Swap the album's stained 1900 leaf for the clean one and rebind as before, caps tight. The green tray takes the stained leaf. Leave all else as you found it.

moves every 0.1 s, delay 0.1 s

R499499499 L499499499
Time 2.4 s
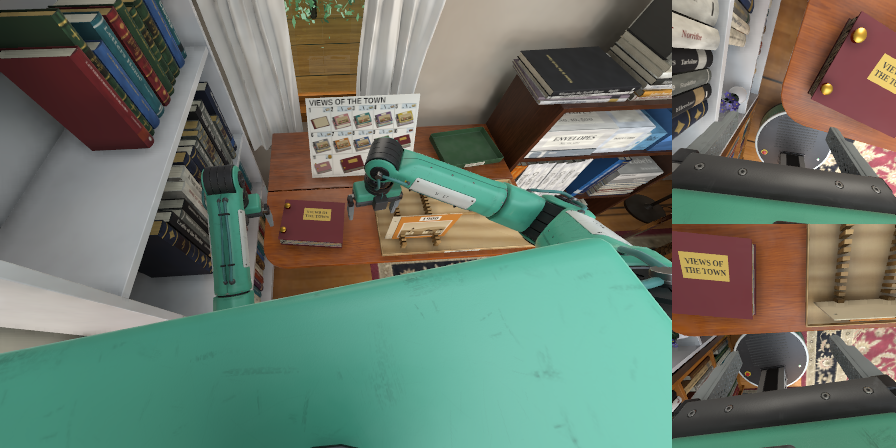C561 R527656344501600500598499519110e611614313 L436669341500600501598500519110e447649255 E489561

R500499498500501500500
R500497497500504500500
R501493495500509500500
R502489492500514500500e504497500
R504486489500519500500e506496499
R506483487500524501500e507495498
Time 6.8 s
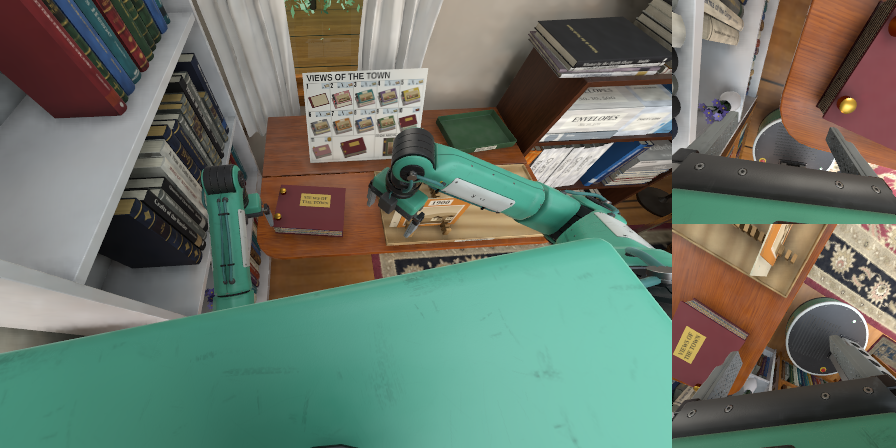C561 R534638330500600500569500428110e620609309 L436669341500600501598500519110e447649255 E489561

B505477513
B508467518
B511458524
R503500500 B513450529
B515443533
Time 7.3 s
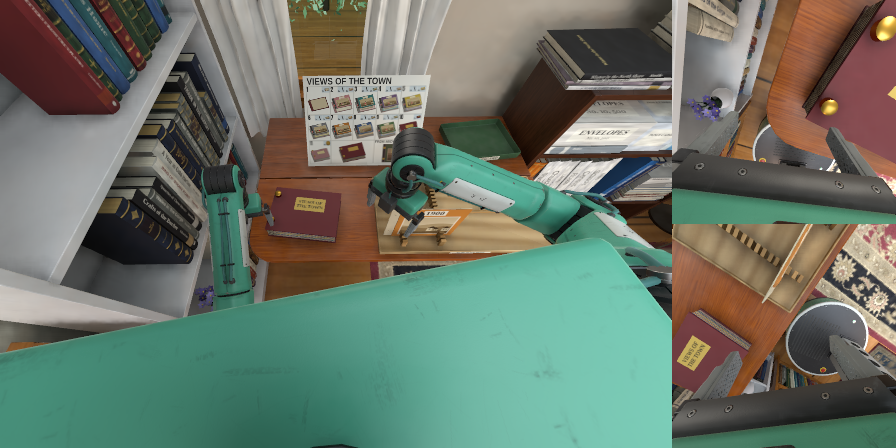C561 R534638330500600500569500428110e618610307 L436669341500600501598500519110e445649255 E489561

B516436539
B516434538
B516433536
B516432534
B517437535
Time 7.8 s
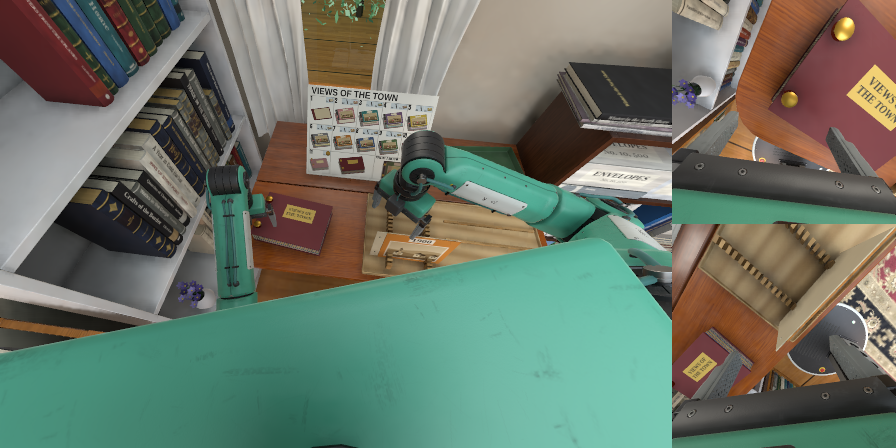C560 R540636330501600502569501428110e630608308 L442668343501600502598499520110e453650258 E489561

B517442534
B516446532
B513455528
B510463523
B507472517
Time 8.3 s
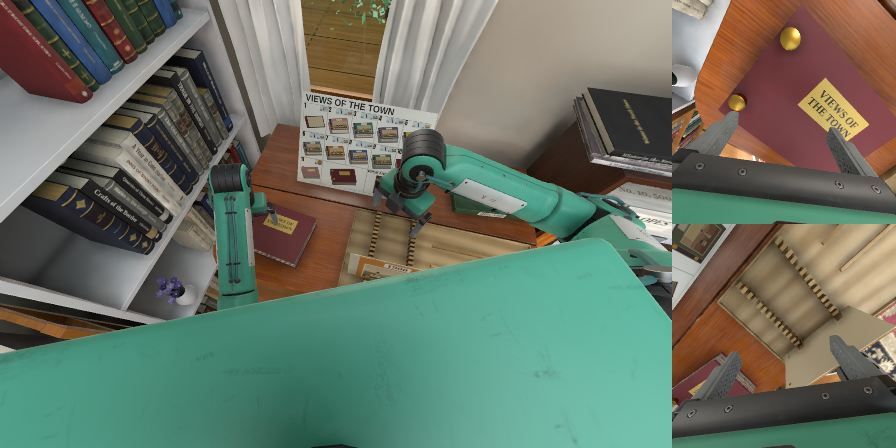C561 R540638330500600500569500428110e629608306 L442669342500600501598500520110e453650257 E489561

B505481511
B502492505
hold
hold
hold
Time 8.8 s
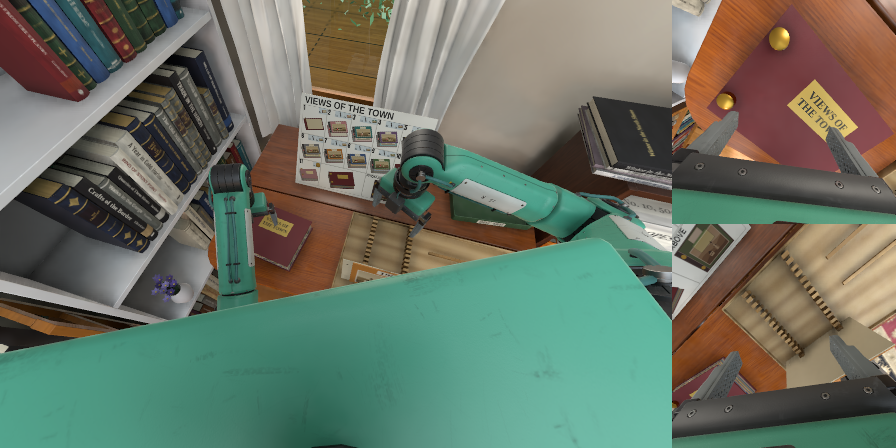C561 R540638330500600500569500428110e631608307 L442669342500600501598500520110e455650256 E489561

hold
hold
hold
hold
hold
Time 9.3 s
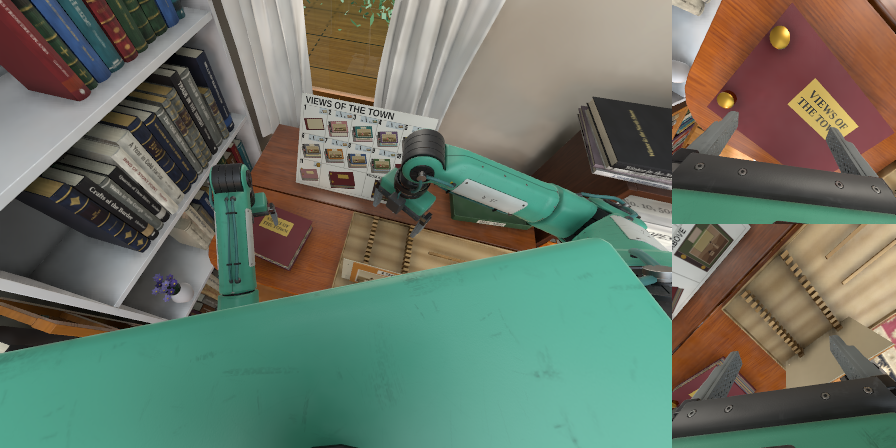C561 R540638330500600500569500428110e631608307 L442669342500600501598500520110e455650257 E489561

R502500499 L501500500
L502497503501502500500
L502493510504504501500e480500505
L502488517506507501500e469499509
L502484522507510501500e460497513
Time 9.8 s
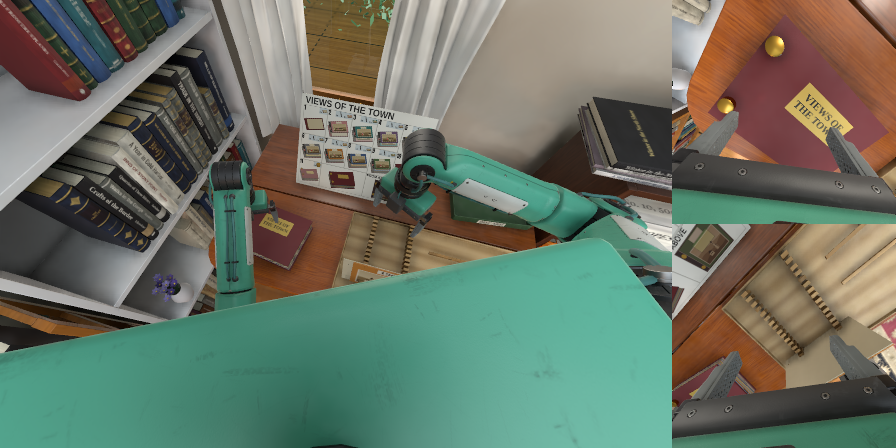C561 R540637330500600500569500428110e631608307 L443667345499600504599500515110e453650258 E489561

L503481525508513501500e453494516
L504480526508515501500e446491518
L504479523507516501500e441486519
L503481518505517501500e436481518
L500485513502517501500e433476516
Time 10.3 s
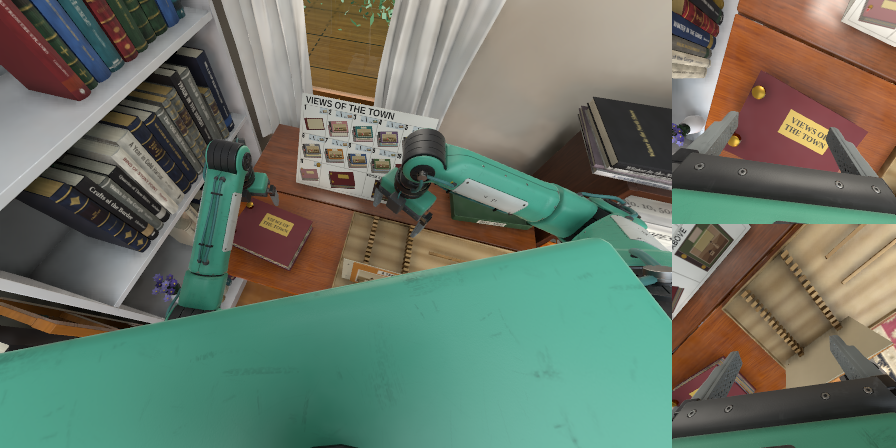C561 R541637330500600500569500428110e632608307 L444656358500598517599502490110e431645267 E489561

L496490506500516501500e432471513
L492494500497514501500e433468508
L487498493495511501500e436466503
L482500489493509500500e441465499
L480501486493506500500e446465495
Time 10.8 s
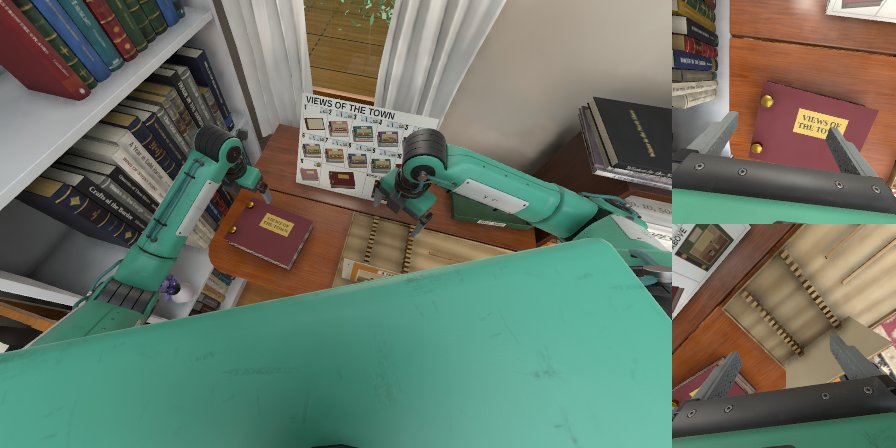C561 R541637330500600500569500428110e632608307 L440653358501599513593504465110e401630276 E489561

L480502485493504500500e453468492
L482502486493502500500e461473490
L485502488494501499500e470478490
L490501492496500499500e477484490
L495501495498500500500
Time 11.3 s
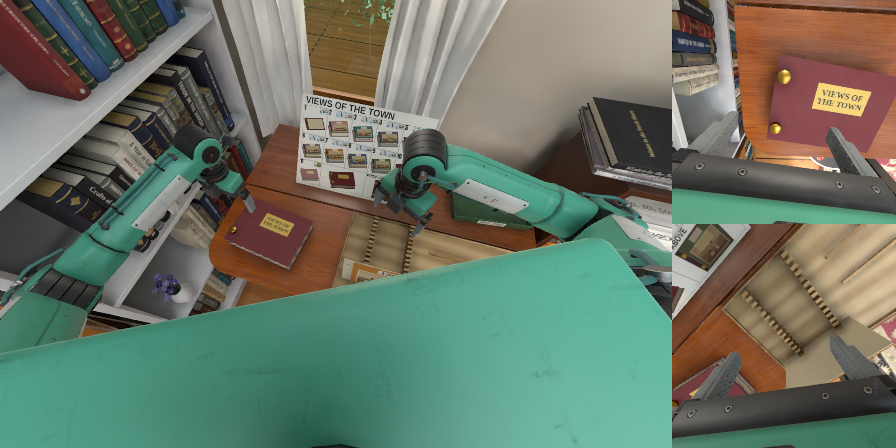C561 R541637330500600500569500428110e632608307 L430654352502600502591499459110e383616276 E489561

hold
R502502500
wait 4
L503501499
hold
hold
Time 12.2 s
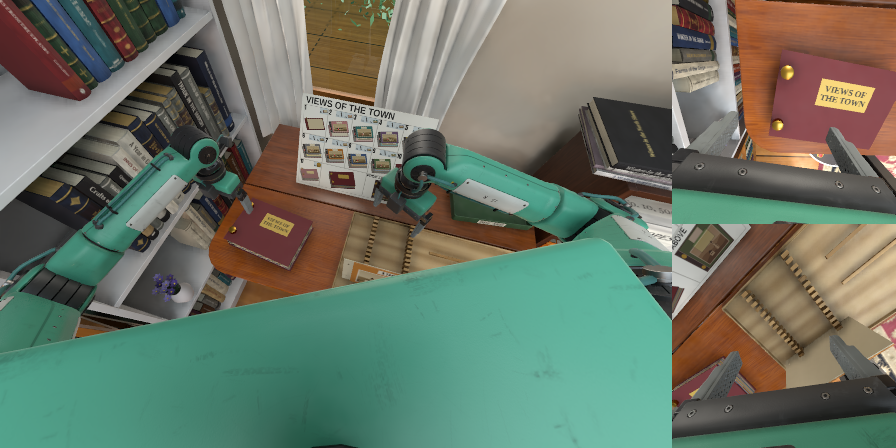C561 R541637330500600500569500428110e632608307 L429654351502600500591499459110e381614276 E489561

L502500500
hold
E500499
E505485
E512461
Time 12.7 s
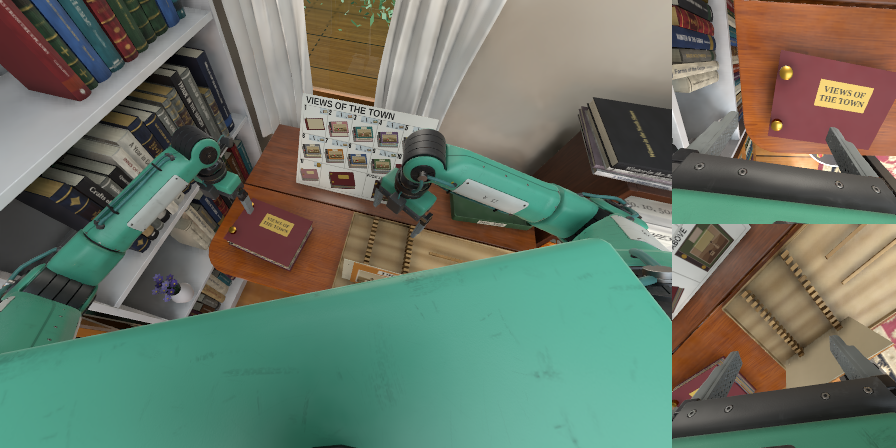C560 R541637330500600500569500428110e632608307 L429654351502600500591499459110e381614276 E489561

E519440
E520437
E515455
hold
hold
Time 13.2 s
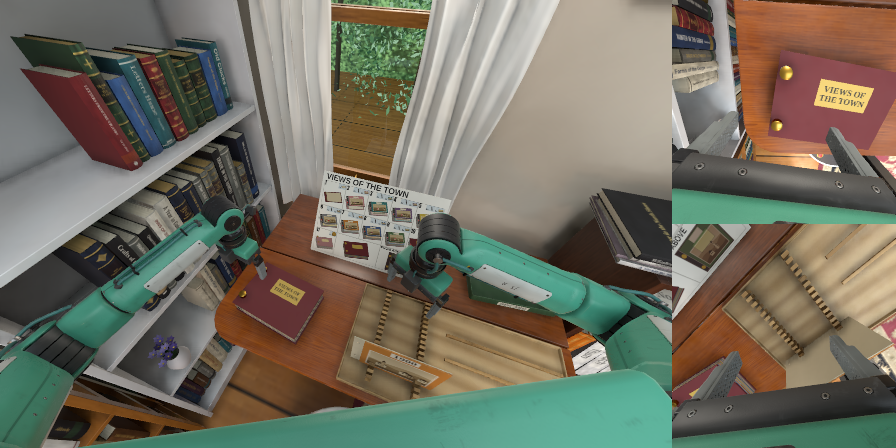C546 R549642323500600500563500422110e638612292 L439658353502600500588499452110e385619282 E494546

hold
hold
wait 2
L507516511500519500466
L512532523500539501460
R502502500500500500500 L514540529500547501460
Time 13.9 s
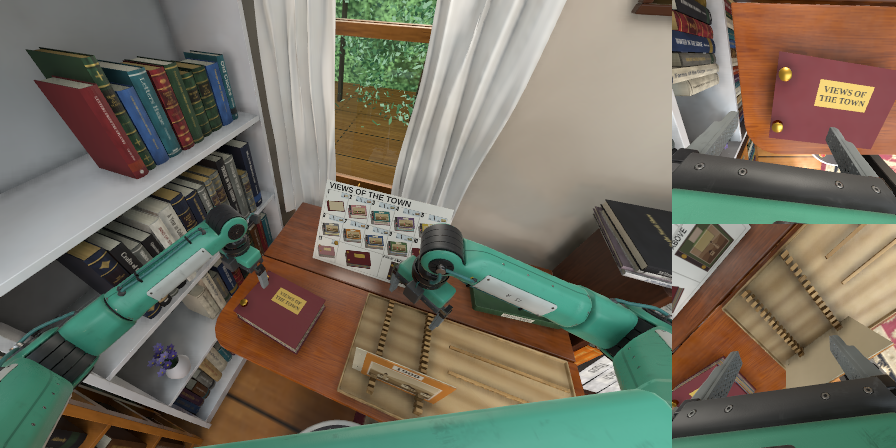C545 R549642322500600500562500422110e638612291 L441659354502600500586499449110e387619284 E494545

L513538527500548501460
L508530517501548501474
L504520507501544500500
L502516502501528500500
R502502499 L501514500
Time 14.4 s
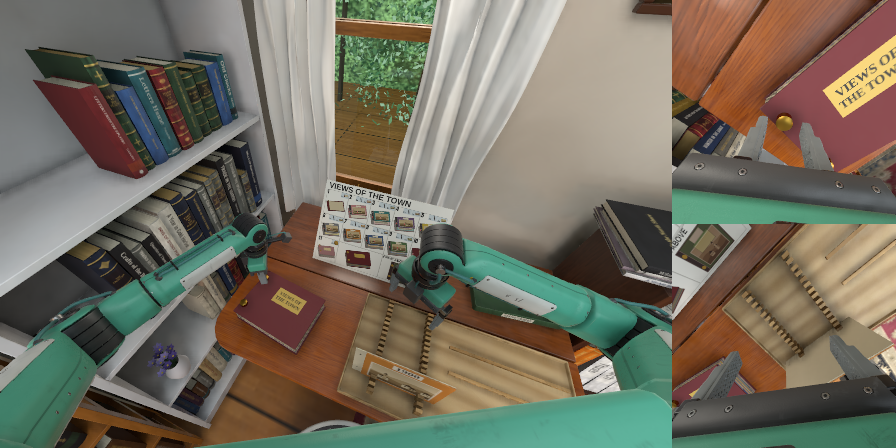C545 R549642322501600501562500422110e638612291 L446677366500600499511499401040e394617293 E494545

L501509499500501500500
L501503499500500500500
hold
hold
L501501499500500500460
hold
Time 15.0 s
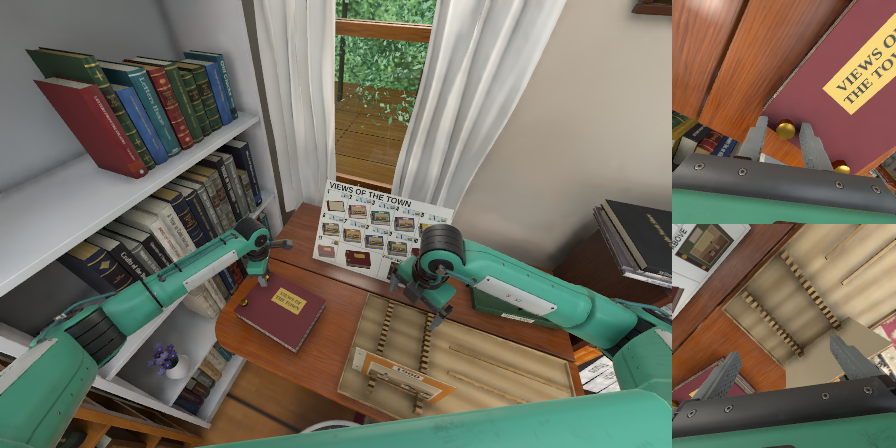C545 R549642322501600501562500422110e638612291 L446681366500600500501500400040e394617293 E494545

hold
hold
hold
hold
L501500500500488500500
L501500500500467501500
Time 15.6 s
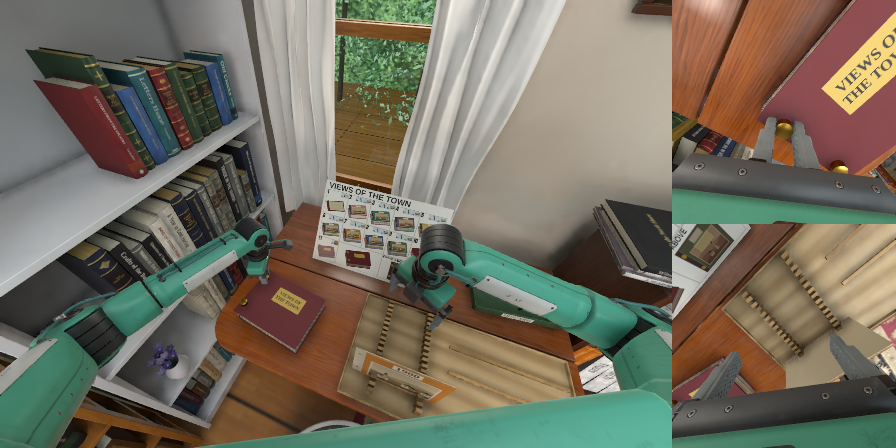C545 R549642322501600501562500422110e638612291 L446681366500600500501500400021e394617293 E494545

L501500500500452501500
L501500499500447500500
L501500499501447500500e499510489
L501500499500447501500
L502501499500447501500
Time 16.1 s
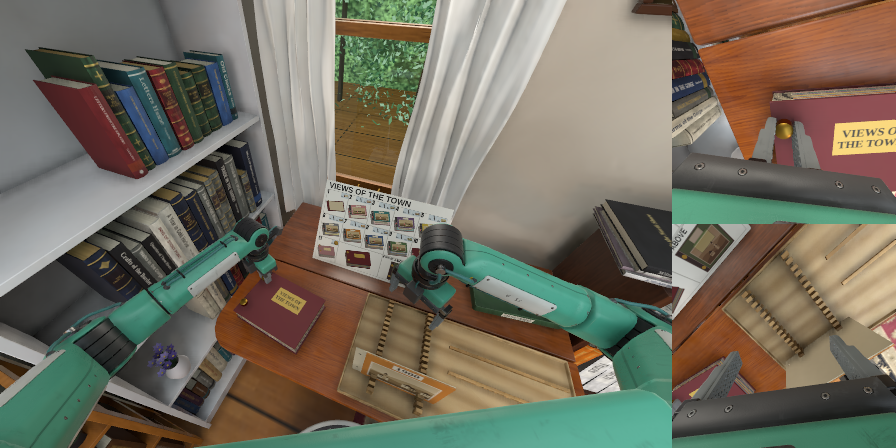C545 R549642322501600501562500422110e638613291 L446681366500600500579500438021e398623290 E494545

L502501499500447501500
L502501499500447501500
L502501499500447500500
L502501499501447501500
L502501499500447501500
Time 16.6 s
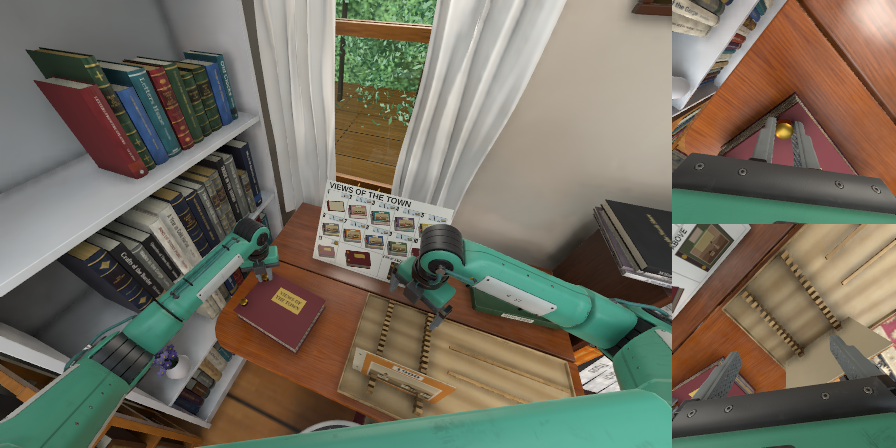C545 R549642322501600501562500422110e638613291 L446681367500600500595500531021e404631286 E494545

L502501499500448500500
L503501499500447500500e509512490
L503501499500448501500
L503501499500448501500
L503501499500447500500
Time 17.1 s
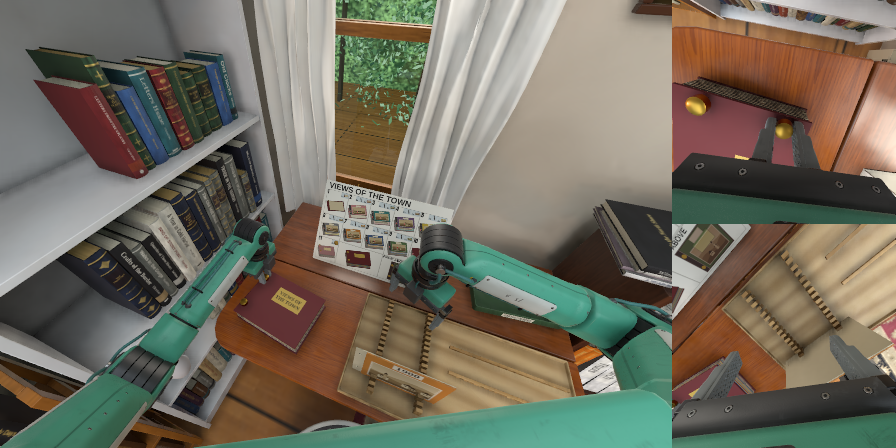C545 R549642322501600500562500422110e638612291 L446681367500600500529500596021e413638282 E494545

L503501499500446500500
L503501499500447500500e517510491
L503501499500447500500
L504501499500447501500
L504501499500448501500
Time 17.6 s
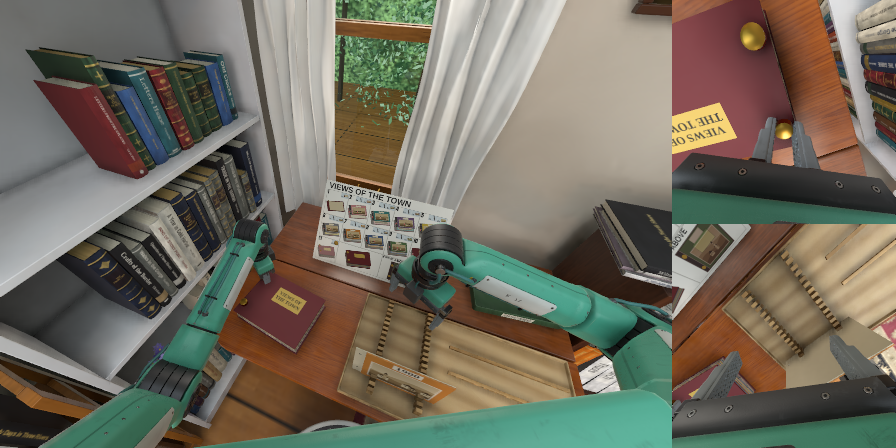C545 R549642322501600501562500422110e638613291 L445681367500600499436501577021e426644279 E494545

L504501499500471500510
L503501499501513500500
L502501499501545500500
L501501499500555499500
L501500500499556499500
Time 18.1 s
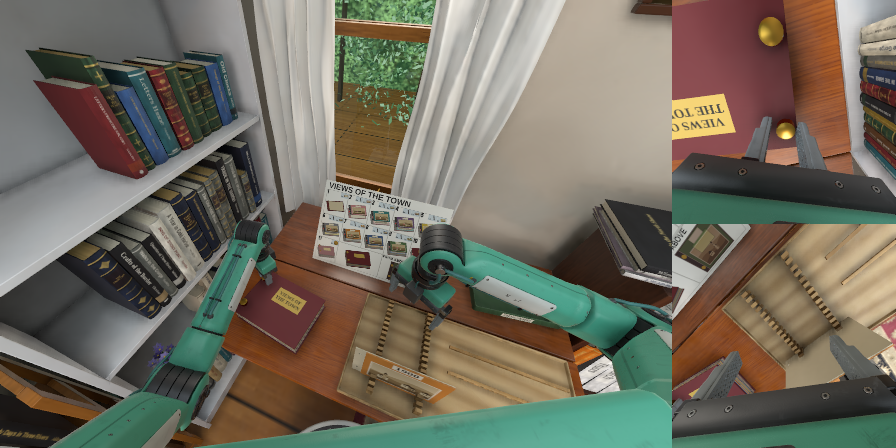C545 R549642322501600501562500422110e638613291 L446681367500600500432500574031e429645278 E494545

L502500500500556499500
L501501499500556499500
L501500499500555499500e466485505
L501500500500555500500
L501500500500555500500
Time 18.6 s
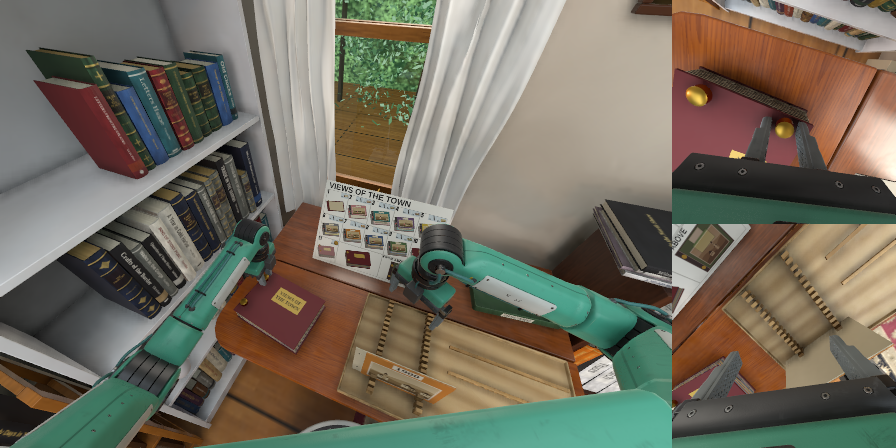C545 R549642322501600501562500422110e638613291 L446681366500600500538500593031e416640281 E494545

L501501499499555499500
L501500499499556499500
L501500499500555499500
L501500499500555500500
L500500500500555500500e476482505
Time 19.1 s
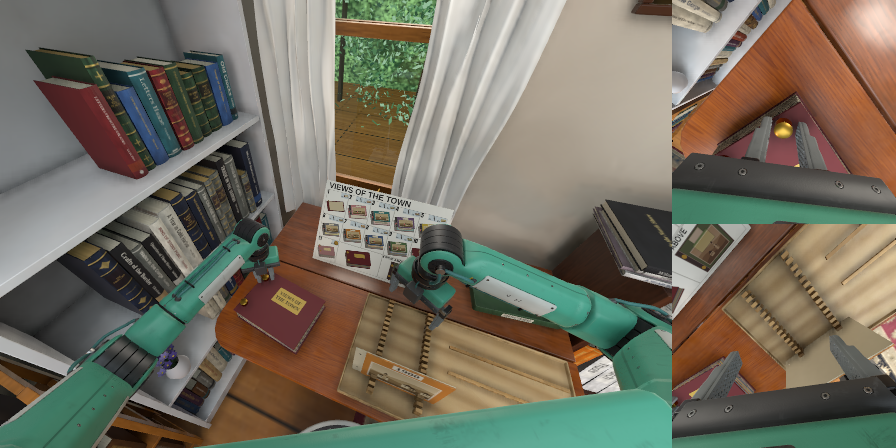C545 R549642322501600501562500422110e638613291 L446681366500600500599500517031e405632285 E494545

L501500500499556500500
L501500500499556500500
L501500499500556499500
L501500499500555499500
L501500499500555500500
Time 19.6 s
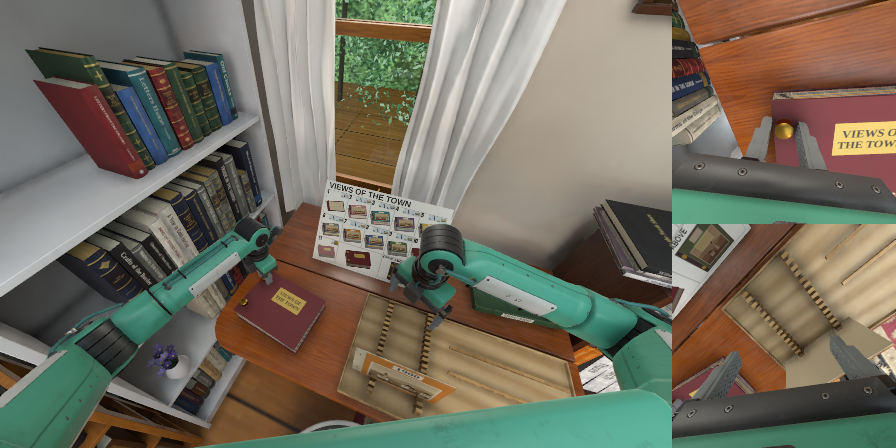C545 R549642322501600501562500422110e638612291 L446681366500600500565500424031e398624290 E494545

L501500500500555500500
L501500500500555499500
L501500500500531500469
L501500499500488500500
L502501498500456500500
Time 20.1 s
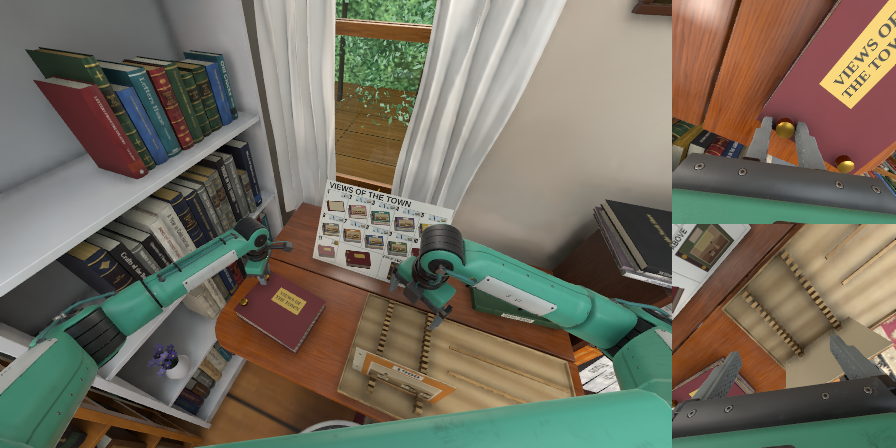C545 R549642322501600501562500422110e638613291 L446681366500600500495500400021e394617293 E494545

L502501499500445500500e499510490
L502501499500444501500
L502501499500444501500
L502501499500444500500
L502501499500445500500
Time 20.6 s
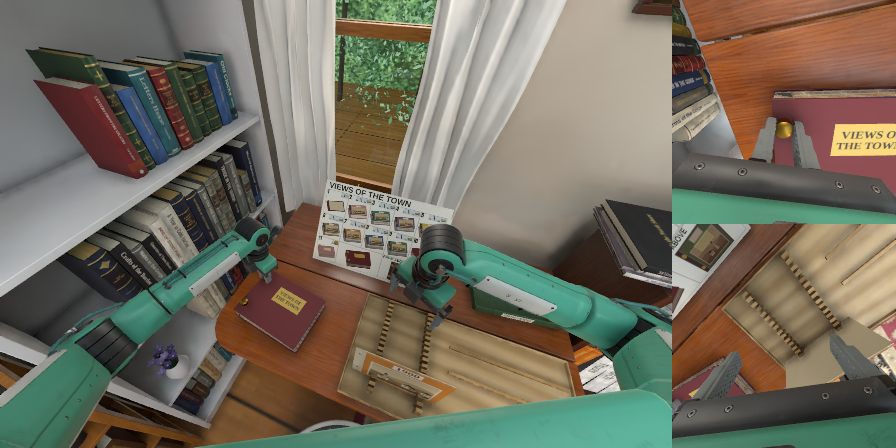C545 R549642322501600501562500422110e638612291 L446681366500600500575500433021e398623290 E494545

L502501499500445500500
L501501499500444500500
L501501499500444501500
L501501499500445501500
L501501499500445501500
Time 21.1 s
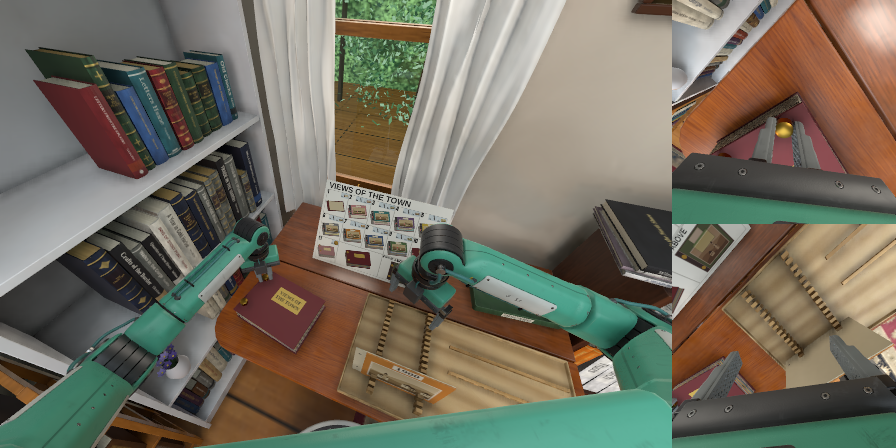C545 R549642322501600501562500422110e638612291 L446681366500600499592500538021e405632286 E494545

L501501499500444501500
L501501499500444501500e511512489
L502501498500445501500
L502501498500445501500
L502501498500445501500
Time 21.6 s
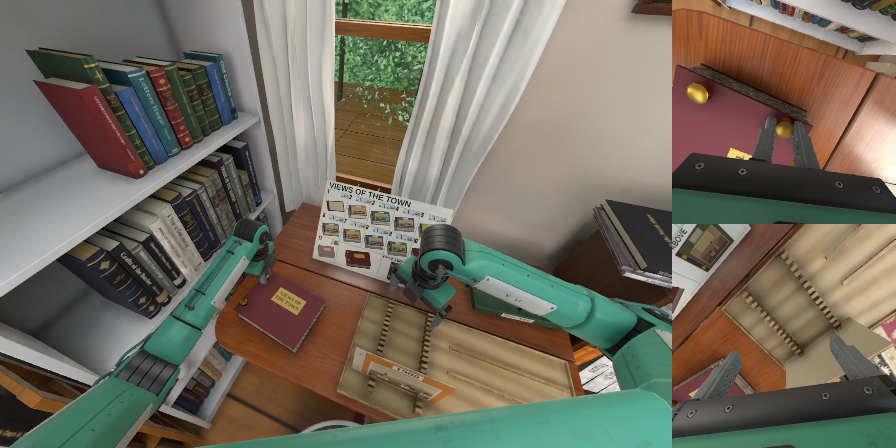C545 R549642322501600500562500422110e638613291 L446681367500600500515500599021e415639281 E494545

L502501498500445501500
L502501498499444500500e519509493
L502501497500445500500
L503501497500445501500
L503502497499457500500
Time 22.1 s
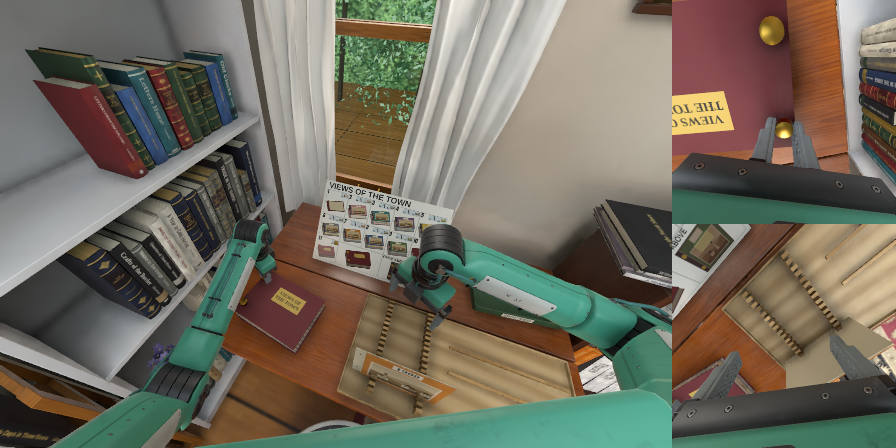C545 R549642322501600500562500422110e638613291 L446681367500600500424500565021e430645278 E494545

L503502498499478500500e511503497
hold
hold
hold
L501500499500500500500
hold
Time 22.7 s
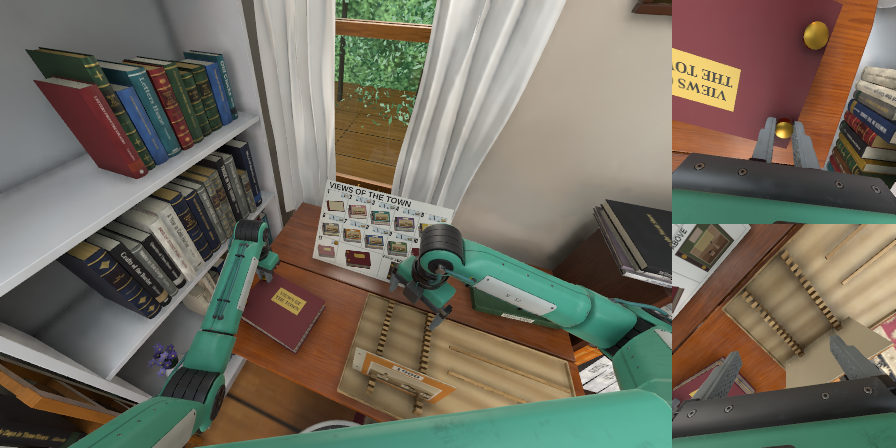C545 R549642322501600501562500422110e638613291 L445681367500600500408500539021e438647277 E494545

hold
hold
L501500499500500500500
hold
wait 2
L502501499500525500510
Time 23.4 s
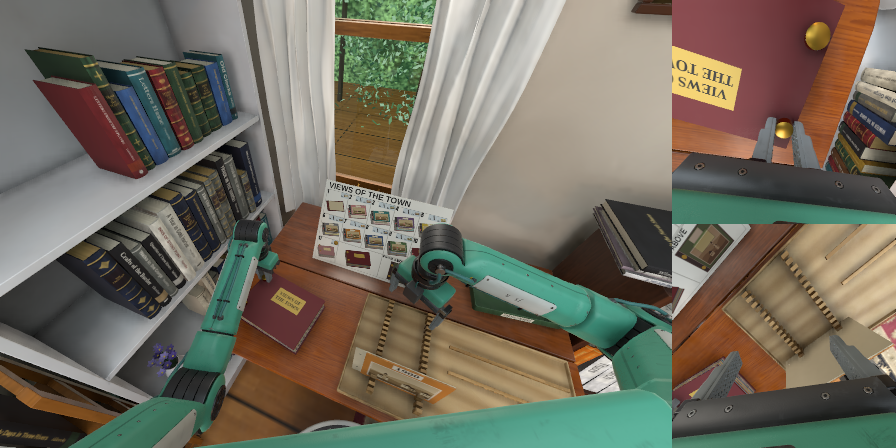C545 R549642322501600500562500422110e638613291 L445681367500600500407500537021e438647277 E494545

L503501498500548500500
L503501499500557500500e460492504
L501500500500556499500
L500500500499556499500
L501500500499556499500
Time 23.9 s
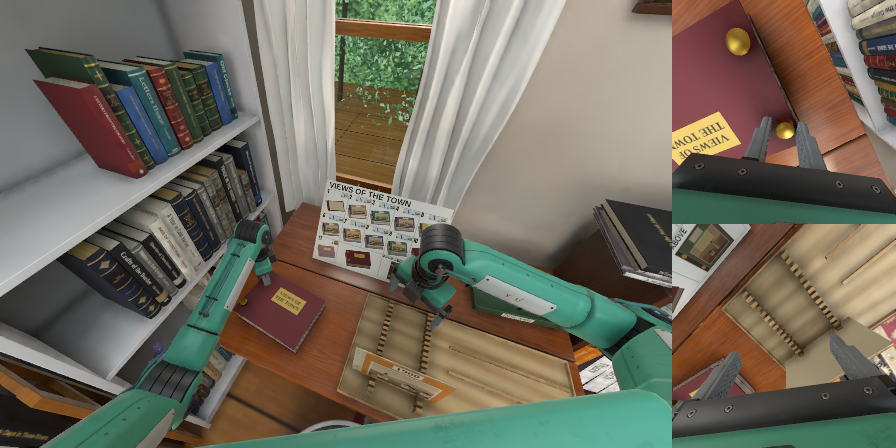C545 R549642322501600500562500422110e638613291 L446681366500600500457500590031e426644278 E494545

L502500499500556499500
L501500499500556499500e465485504
L501500499500556499500
L500500500500555500500
L501501500500555500500
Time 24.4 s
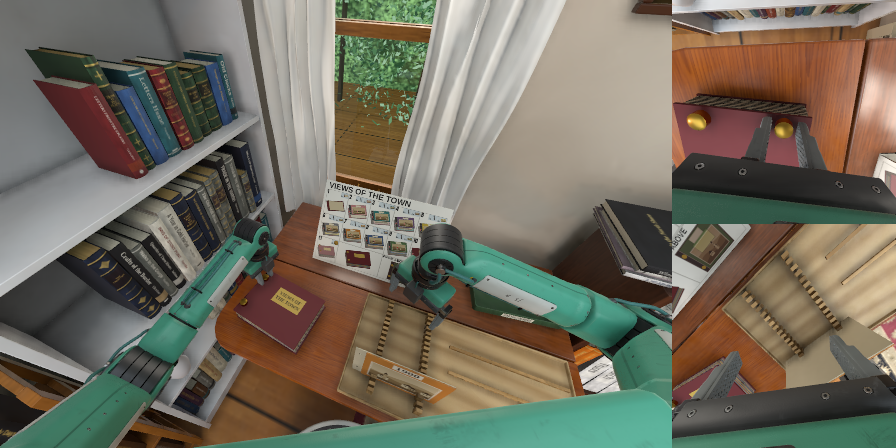C545 R549642322501600501562500422110e638612291 L446681366500600500564500577031e412637282 E494545

L501500500499555499500
L501500499499555499500
L501500499500555500500
L501500500500556500500
L501500500500555499500e478481505
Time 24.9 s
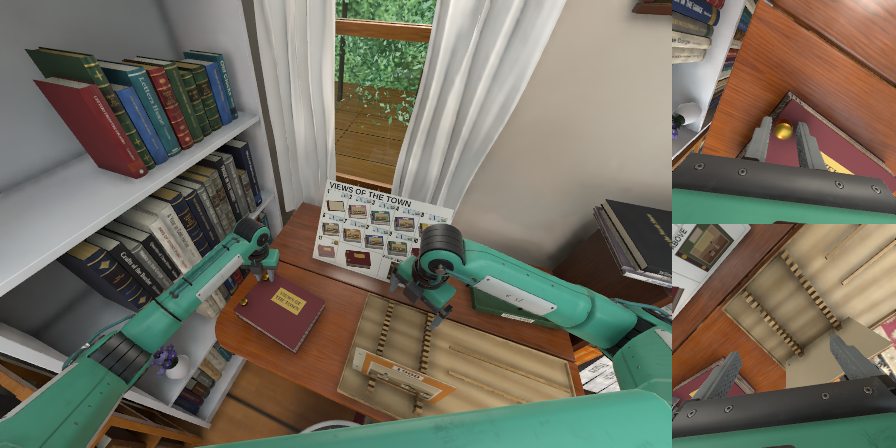C545 R549642322501600501562500422110e638612291 L446681366500600500599500486031e403630286 E494545

L501500499500556499500
L501500499500556500500
L502500499500555500500
L501500500499555500500
L501500500499555500500
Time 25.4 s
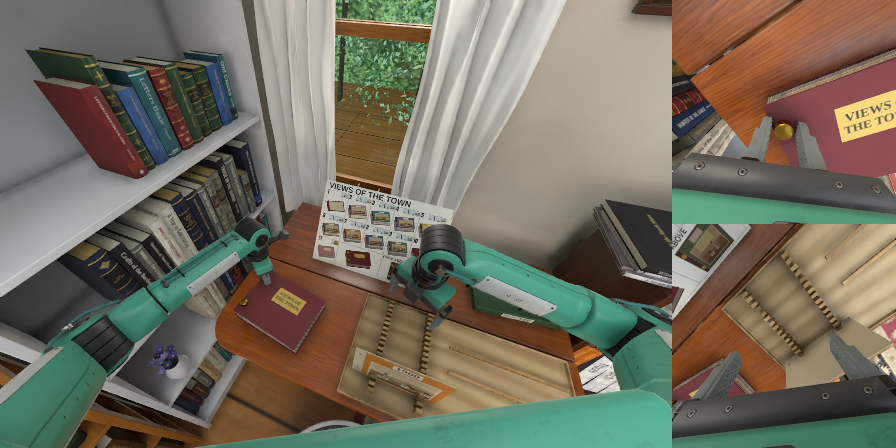C545 R549642322501600501562500422110e638613291 L446681366500600500540500408031e397622291 E494545

L501500499500548500469
L501501499500510500500
L501500499500469500500
L501500500500448500500
L501500499500444500500
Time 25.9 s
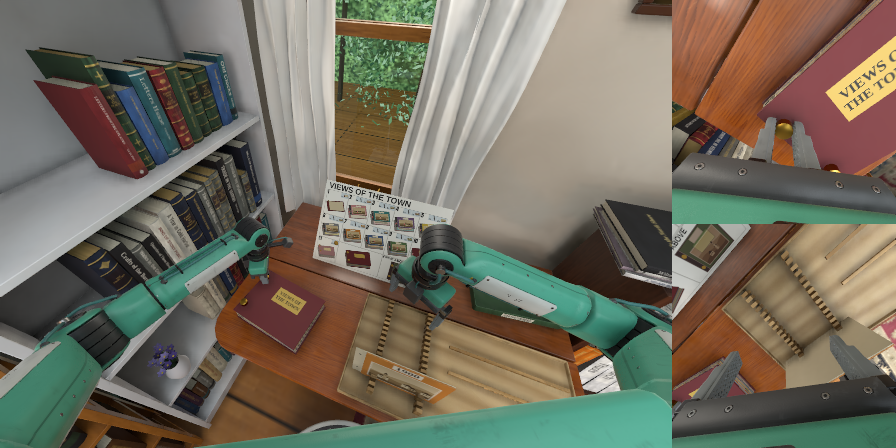C545 R549642322501600500562500422110e638612291 L446681366500600500522500403021e395619292 E494545

L501500499500445501500
L501500499500444501500e501512489
L501500499500445501500
L501500499500444501500
L502501499501445501500
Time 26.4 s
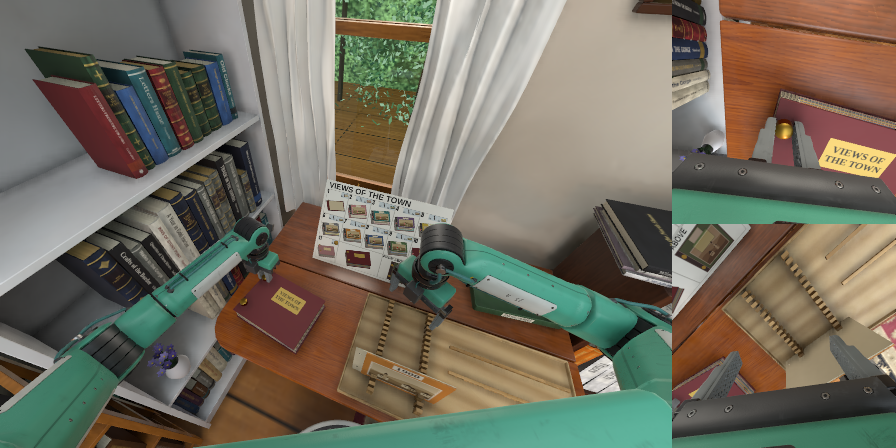C545 R549642322501600500562500422110e638612291 L446681366500600499595500469021e400626288 E494545

L502501499501445501500
L502501499500445501500
L502501498500445500500
L502501498500444500500e510512489
L503501498500444501500
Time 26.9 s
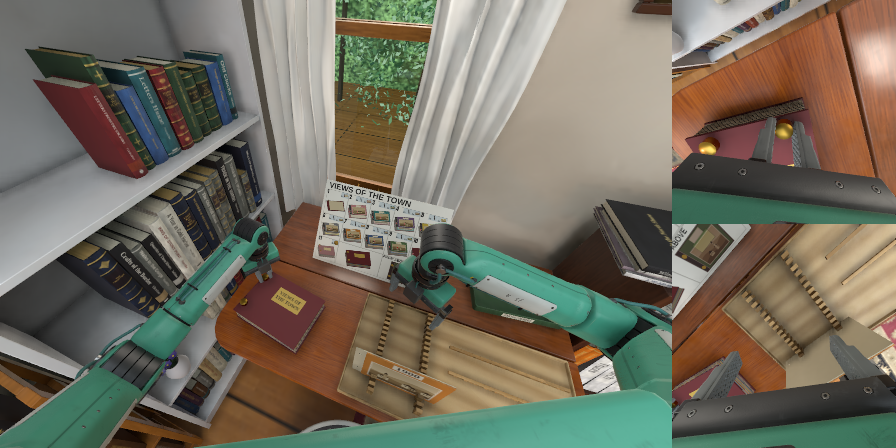C545 R549642322501600500562500422110e638612291 L446681367500600500576500565021e409635284 E494545

L503501498500445501500
L503501498500445500500
L503501498500445500500
L503501499500445500500e518511492
L504501499500445500500
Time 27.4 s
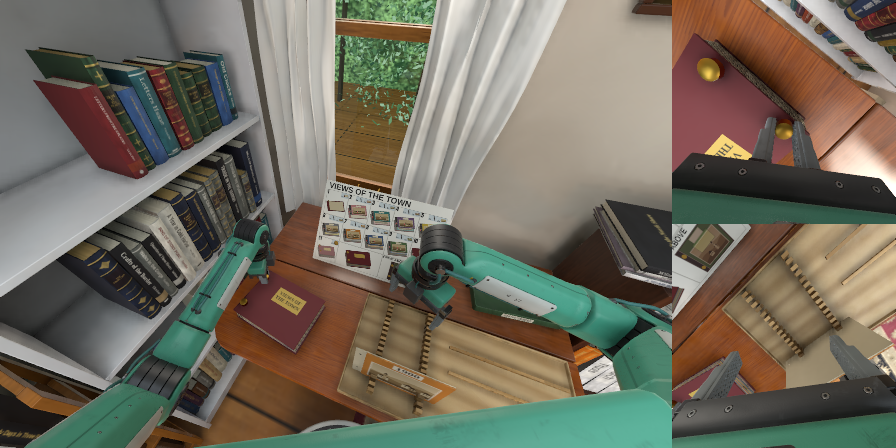C545 R549642322501600500562500422110e638613291 L445681367500600500485500599021e421642280 E494545

L504501499500444501500
L504501499500445501500e523508494
L504501499500452500510e523506495
L504501499500490500500e505502497
L503501499500531500500e480497500
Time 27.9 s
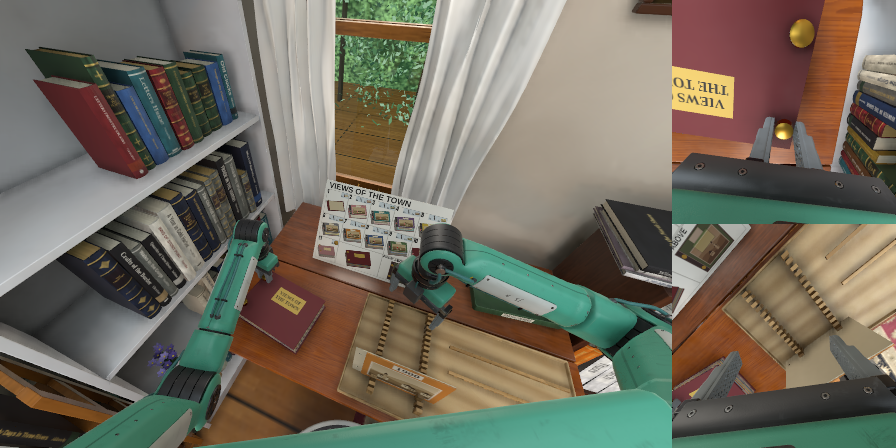C545 R549642322501600501562500422110e638613291 L446681366500600499413501548031e436646277 E494545

L500500500501551500500
L500500500500556499500
L501500499500556499500
L501500499500556499500e462487505
L501500499500555499500
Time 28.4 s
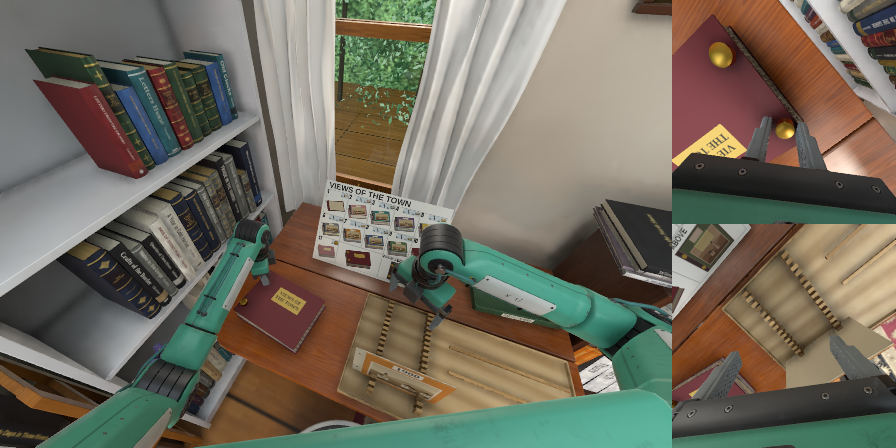C545 R549642322501600500562500422110e638613291 L446681366500600500487500599031e425644279 E494545

L501500500499555499500
L501500500499556499500
L501500500500556500500
L501501499500555500500
L501500499500555499500e471483505
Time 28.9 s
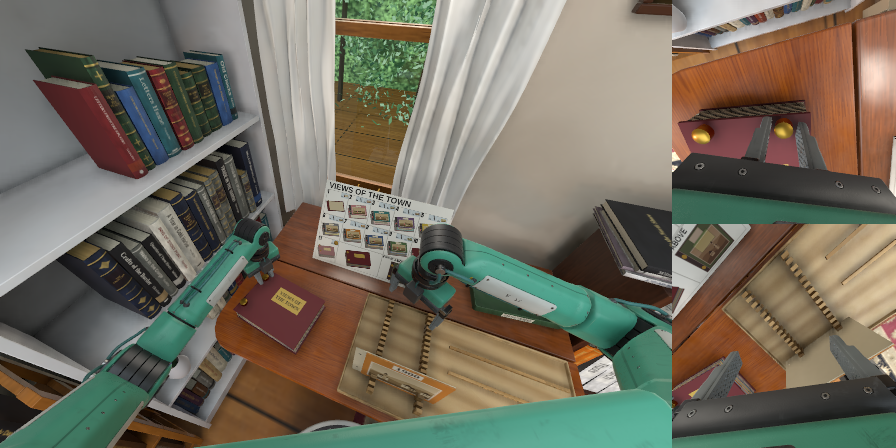C545 R549642322501600500562500422110e638613291 L446681366500600500571500570031e411637283 E494545

L501500499499555499500
L501500500500555499500
L501500500500555499500
L501500499500556500500
L501500499500556500500
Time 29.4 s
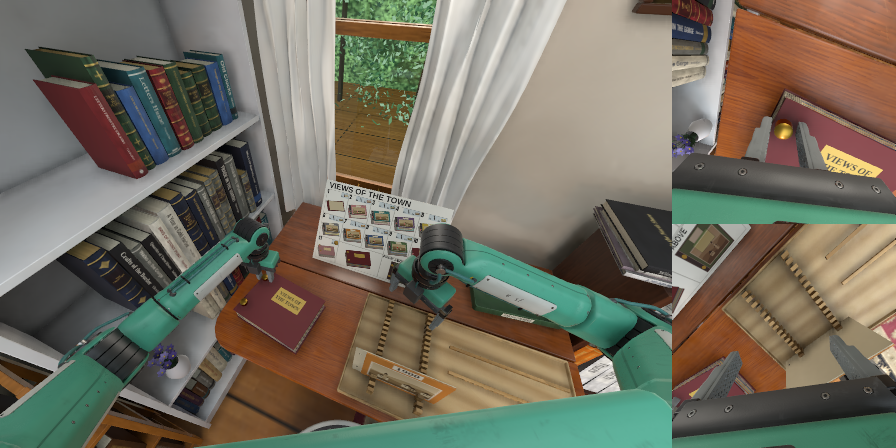C545 R549642322501600501562500422110e638612291 L446681366500600500597500476031e402628287 E494545

L501500500500556500500
L501500500499555500500
L501500500499555500500
L501500499500556500500
L501500499500552499500
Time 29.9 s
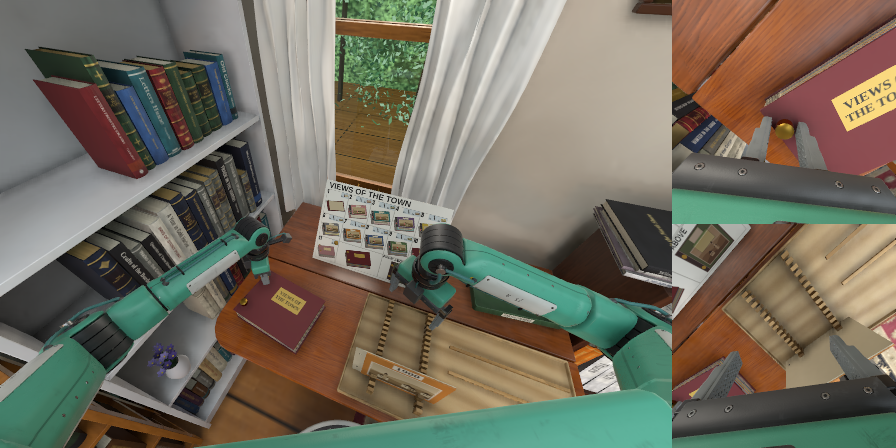C545 R549642322501600501562500422110e638612291 L446681366500600500520500402031e397621291 E494545

L501500499500533499500
hold
hold
hold
L501500499500477501469
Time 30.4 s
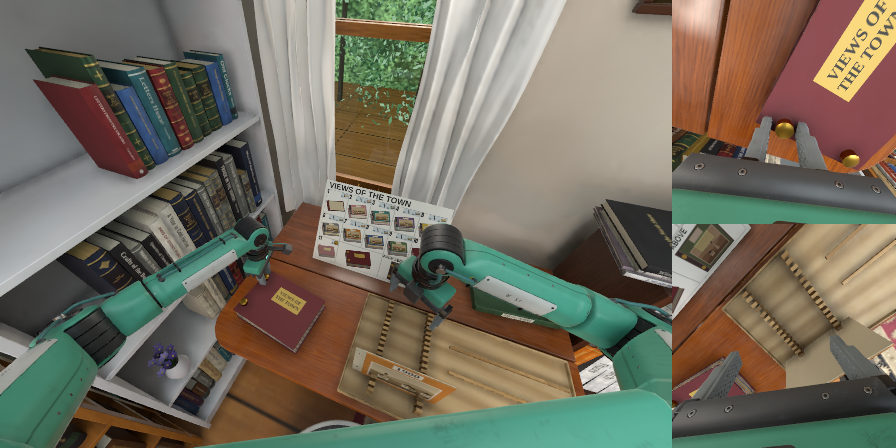C545 R549642322501600501562500422110e638612291 L446681366500600500481500402031e394617293 E494545

L501500499500455501500e498507491
L502501499500446500500
L502501499500444500500
L502501499500444501500
L502501500500445501500
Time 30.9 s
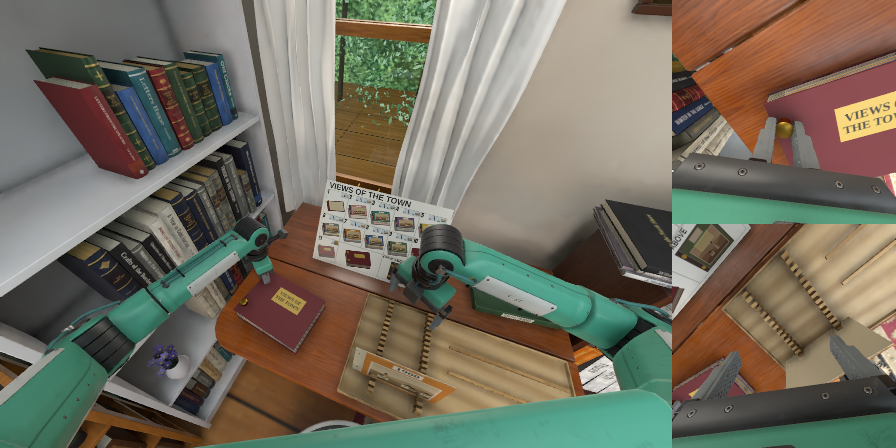C545 R549642322501600501562500422110e638613291 L446681366500600500559500420021e397622290 E494545

L502501500501444500500
L502501500501444500500
L502501500500445501500
L502501499500445501500
L502501499501444501500e507513489
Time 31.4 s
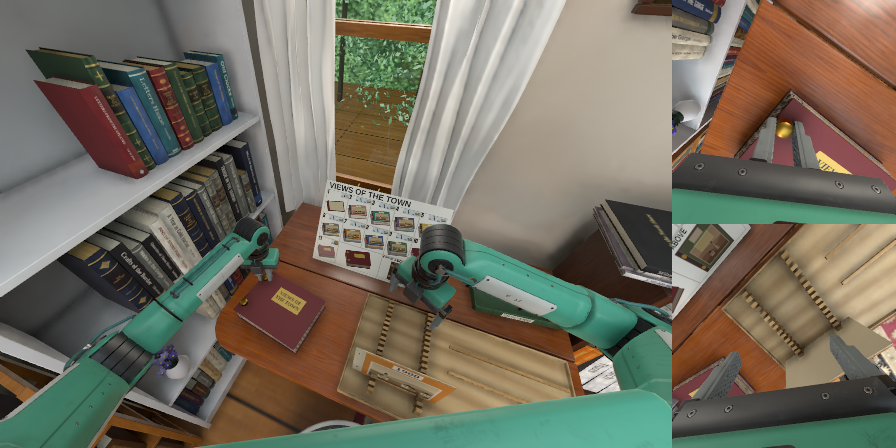C545 R549642322501600501562500422110e638613291 L446681366500600499600500509020e404630286 E494545

L502501499501444501500
L502501499500444500500
L502501499500445500500
L502501499500445500500
L502501499500445501500
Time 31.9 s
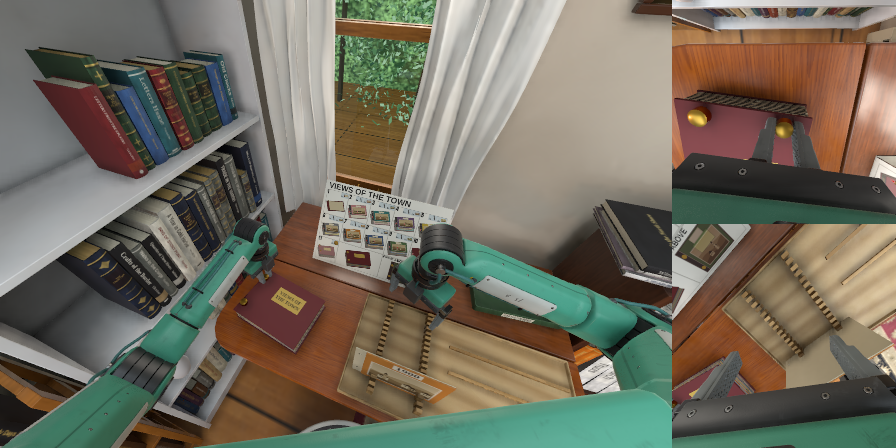C545 R549642322501600500562500422110e638612291 L446680367500600500544500590021e413638282 E494545

L502501499500445501500e517511491
L502502498500445500500
L502502498500445500500
L503502498500444500500
L503502498500444501500e522507494
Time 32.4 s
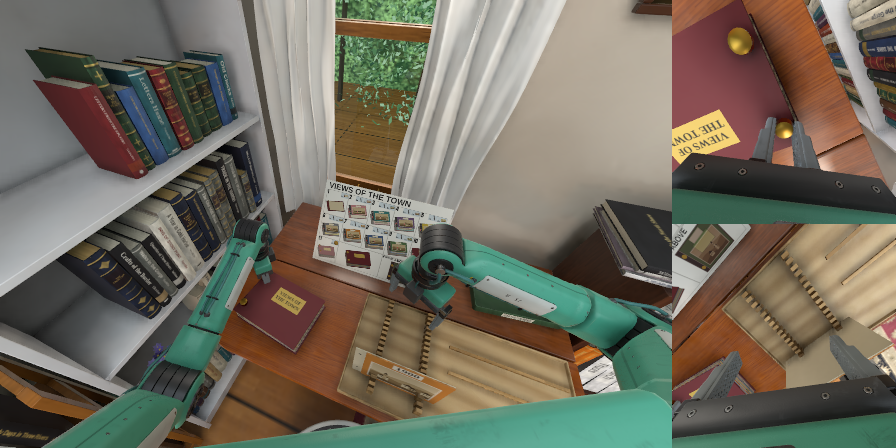C545 R549642322501600500562500422110e638612291 L446680367500600500447500585021e427644278 E494545

L503502498500452501510
L503502498500490500500
L502501499500531499500
L499499500500552500500e461492504
L500500500500556500500
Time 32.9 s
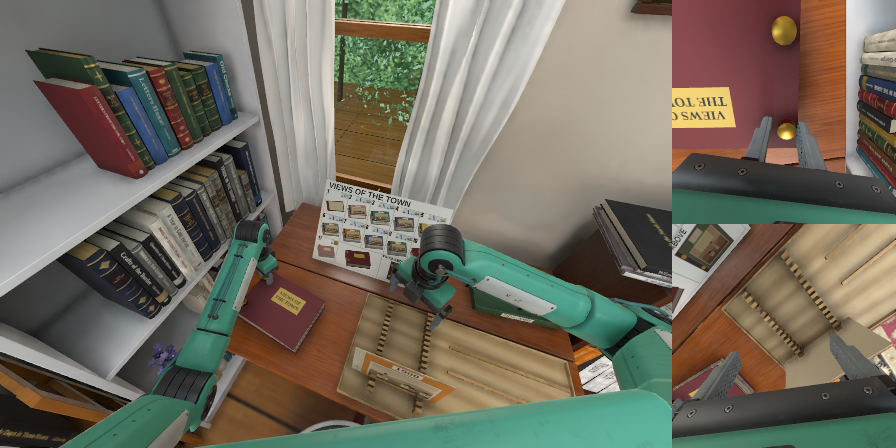C545 R549642322501600501562500422110e638613291 L446681367500600500425500566031e433646277 E494545

L501500499499555499500
L501500499499555499500
L501500499500556499500e464486505
L501500500500555499500
L501500500500556499500
